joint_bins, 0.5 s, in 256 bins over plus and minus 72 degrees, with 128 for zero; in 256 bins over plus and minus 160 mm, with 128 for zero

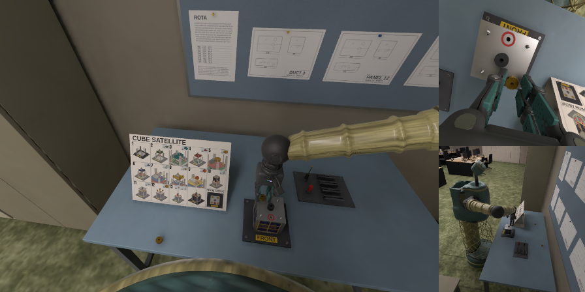R joints 109 30 61 126 93 65 -100, 543 -18 146, -1 0 -100, -20 98 0, 27. Torso joints 715. Base. Camera 129 24 749, 70 22 -68, 30 -95 0

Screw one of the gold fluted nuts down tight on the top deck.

126 128 128 128 126 128 88 28 128 128 128 128
